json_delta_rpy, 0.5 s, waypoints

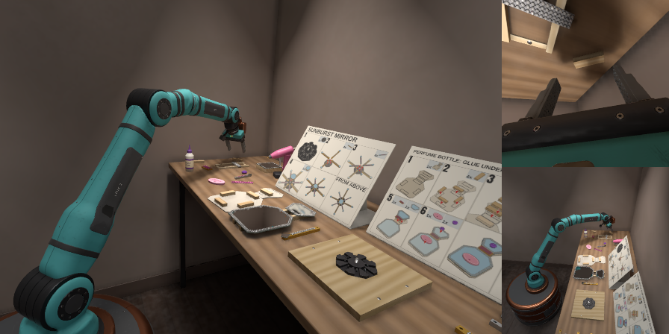R 959 481 76, 41 23 -88, -48 88 1, 80. Base. Camera 68 -783 408, 60 76 -27, 79 -61 6

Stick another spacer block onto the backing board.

{"arm": {"position": {"x": 26.5, "y": 24.0, "z": -58.3}, "rotation": {"roll": 0.6, "pitch": -2.1, "yaw": 0.8}}, "base": {"forward": 0.0, "left": 0.1, "turn_left": 0.0}}
